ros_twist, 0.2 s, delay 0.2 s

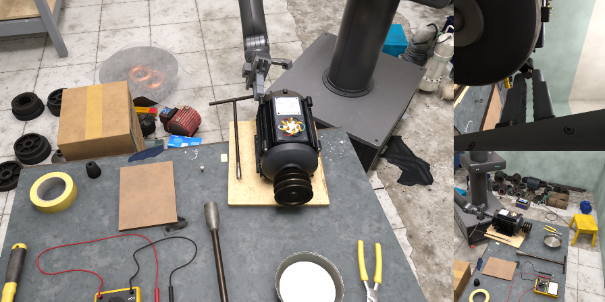R 511 -98 158, 82 57 0, -14 19 97, 10. Camera 1180 293 871, -50 -38 -78, -59 81 -1

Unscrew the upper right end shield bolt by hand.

twist: {linear: {x: -0.002, y: 0.003, z: 0.003}, angular: {x: -1.37, y: -0.96, z: -0.04}}
gripper: {position: 0.007}
